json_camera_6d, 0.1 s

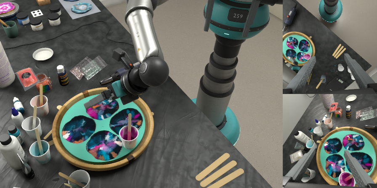R -117 19 824, -64 31 70, 66 -26 71, 80. L 204 -158 693, 0 69 73, 96 19 -18, 80. Camera 825, 0 -68 -73
{"right": {"position": [-0.117, 0.019, 0.824], "rotation": [-0.402, -0.915, 0.036, 0.655, -0.260, 0.709], "gripper": 0.080}, "left": {"position": [0.204, -0.158, 0.693], "rotation": [0.265, -0.702, 0.661, 0.964, 0.195, -0.180], "gripper": 0.080}}

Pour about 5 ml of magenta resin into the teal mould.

{"right": {"position": [-0.074, 0.062, 0.834], "rotation": [-0.487, -0.858, -0.161, 0.517, -0.433, 0.738], "gripper": 0.080}, "left": {"position": [0.205, -0.158, 0.693], "rotation": [0.265, -0.703, 0.660, 0.964, 0.195, -0.179], "gripper": 0.080}}
